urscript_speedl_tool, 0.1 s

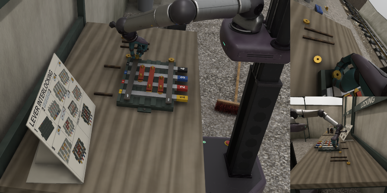R 1 891 1531, -1 100 0, 65 0 76, 22, tips 15 29 124, 24 65 125, 6 66 125, -10 40 64, -21 39 57. Base. Camera 951, 3 60 80, 100 -5 0

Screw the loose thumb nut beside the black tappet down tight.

speedl(in_tool([-0.003, 0.008, 0.000, 0.07, 0.04, 1.83]), a=5)
rq_move(238)
set_thumb([0.000, 0.000, 0.000])
set_index([0.000, 0.000, 0.000])
set_middle([0.000, 0.000, 0.000])
set_ring([0.000, 0.000, -0.012])
set_little([0.001, 0.011, -0.023])
set_base([0.000, 0.000, 0.00])
